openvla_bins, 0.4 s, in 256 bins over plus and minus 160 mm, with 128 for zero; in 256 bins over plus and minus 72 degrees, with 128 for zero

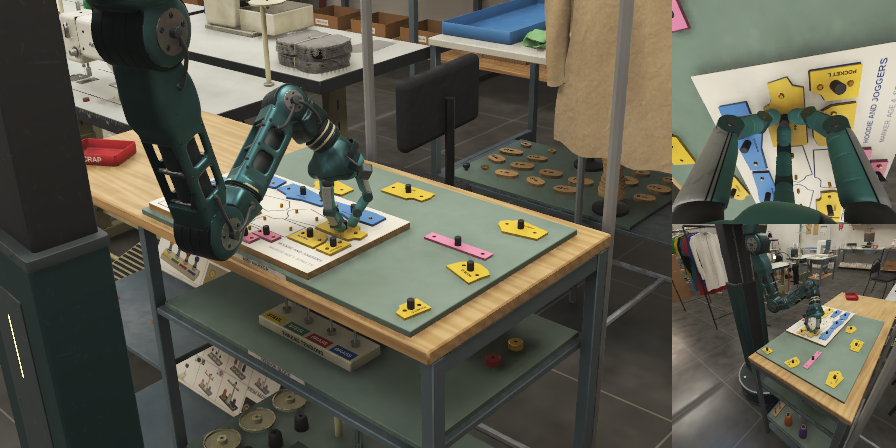R 14 -6 1622, 14 90 42, -99 16 -3, 12, tips 0 -14 152, 13 7 152, -12 7 152. Base. Camera 725, -5 -91 -42

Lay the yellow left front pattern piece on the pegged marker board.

128 123 126 128 128 128 34 128 125 128 130 130 128 126 130 128 128 128 128
